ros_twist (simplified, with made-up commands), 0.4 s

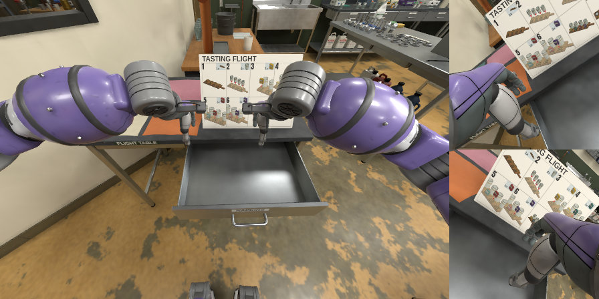R 502 -109 1003, 0 0 -100, 100 0 0, 70, tips 15 4 124, 21 89 126, 4 89 125, -13 89 122. L 502 110 1004, 0 0 -100, -100 0 0, 70, tips 15 -5 124, 21 -89 125, 4 -89 125, -12 -90 122. Base. Head 0 50. Camera 156 -1 1328, 64 0 -77, 0 -100 0

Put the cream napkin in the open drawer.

right_twist: {linear: {x: 0.000, y: 0.000, z: 0.000}, angular: {x: 0.00, y: 0.00, z: 0.00}}
right_gripper: {position: 0.070}
right_thumb: {thumb_x: 0.000, thumb_y: 0.000, thumb_z: 0.000}
right_index: {index_x: 0.000, index_y: 0.000, index_z: 0.000}
right_middle: {middle_x: 0.000, middle_y: 0.000, middle_z: 0.000}
right_ring: {ring_x: 0.000, ring_y: 0.000, ring_z: 0.000}
left_twist: {linear: {x: 0.000, y: 0.000, z: 0.000}, angular: {x: 0.00, y: 0.00, z: 0.00}}
left_gripper: {position: 0.070}
left_thumb: {thumb_x: 0.000, thumb_y: 0.000, thumb_z: 0.000}
left_index: {index_x: 0.000, index_y: 0.000, index_z: 0.000}
left_middle: {middle_x: 0.000, middle_y: 0.000, middle_z: 0.000}
left_ring: {ring_x: 0.000, ring_y: 0.000, ring_z: 0.000}
cmd_vel: {linear: {x: 0.003, y: 0.036}, angular: {z: 0.002}}
head: {pan: 0.00, tilt: 0.00}
